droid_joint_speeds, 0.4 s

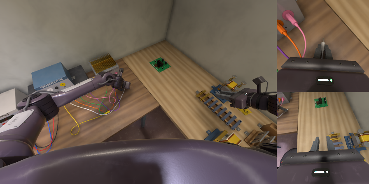R joints 18 122 -71 119 12 18 82, 387 -455 987, 65 31 -70, 43 -90 0, 24. L joints 53 27 -79 74 -38 -36 95, 604 68 796, 48 -14 -87, -27 -96 1, 12. Torso joints 779. Base. Camera 123 -6 1475, 52 -3 -85, -6 -100 0

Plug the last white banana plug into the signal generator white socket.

[0.00, 0.00, 0.00, 0.00, 0.00, 0.00, 0.00, 0.78, 0.03, 0.07, 0.08, 0.23, -0.20, -0.12, 0.16, 1.00, 0.002, 0.000, 0.000, 0.000]
